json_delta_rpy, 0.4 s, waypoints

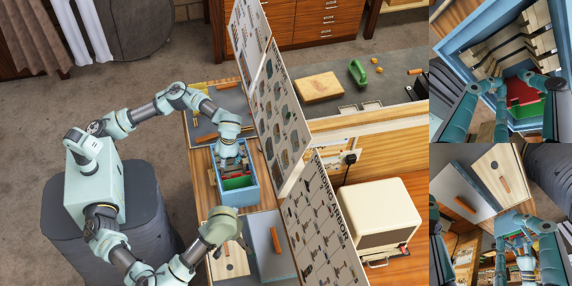R 484 -322 229, 13 34 -93, -50 84 23, 101, tips 0 -109 130, 29 16 146, -29 17 147. L 520 8 120, -13 -2 -99, 99 3 -13, 21, tips 0 42 146, 6 -1 146, -6 -1 147. Base. Camera 414 -936 1527, 5 60 -80, 98 -16 -7

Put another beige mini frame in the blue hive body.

{"right": {"position": {"x": 0.2, "y": 0.1, "z": 0.0}, "grip": 0.72, "thumb": {"thumb_x": 0.0, "thumb_y": -0.4, "thumb_z": 0.4}, "index": {"index_x": 0.2, "index_y": 0.2, "index_z": 0.0}, "middle": {"middle_x": 0.5, "middle_y": -0.2, "middle_z": -0.2}}, "left": {"position": {"x": 0.1, "y": 0.4, "z": -0.3}, "grip": 0.18, "thumb": {"thumb_x": 0.0, "thumb_y": -0.2, "thumb_z": 0.0}, "index": {"index_x": 2.9, "index_y": -5.8, "index_z": 0.6}, "middle": {"middle_x": -2.7, "middle_y": -5.8, "middle_z": -0.5}}}
